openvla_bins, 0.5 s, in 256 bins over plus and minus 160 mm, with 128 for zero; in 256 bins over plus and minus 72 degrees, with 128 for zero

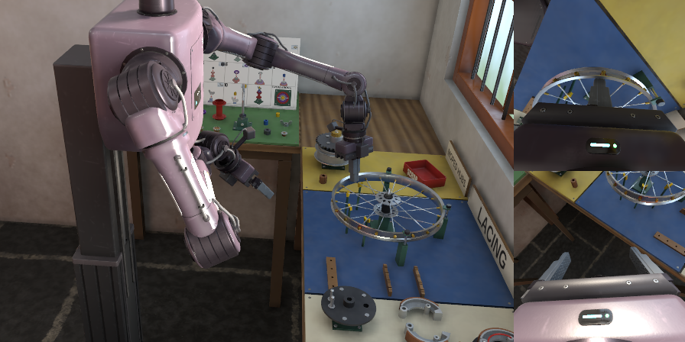R -6 35 1503, 49 46 74, 62 41 -67, 110. L 293 19 1686, 7 93 37, 82 -26 50, 0. Base. Camera 952, 4 -87 -50

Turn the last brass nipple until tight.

128 128 128 128 128 128 254 130 132 132 128 130 129 0 128 128 128
